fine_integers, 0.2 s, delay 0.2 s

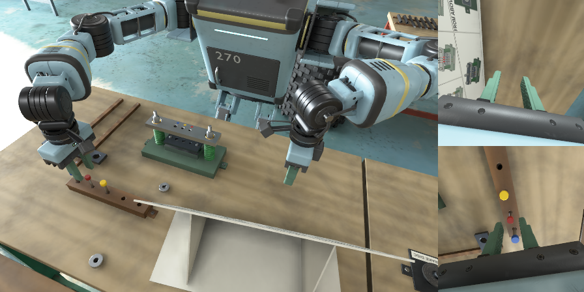R 661 -250 101, 0 0 -100, 100 1 0, 30. L 494 250 132, 0 0 -100, -100 0 0, 38. Base. Camera 931 205 617, -67 -22 -71, -35 94 4
66089,-25015,10122,-22104,-22312,-21,2995,49381,25005,13224,-22176,22224,5,3795,0,0,0

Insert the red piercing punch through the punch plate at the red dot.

66159,-24930,9933,-22156,-22349,-44,2995,49356,24997,13265,-22176,22224,0,3795,22,-6,0
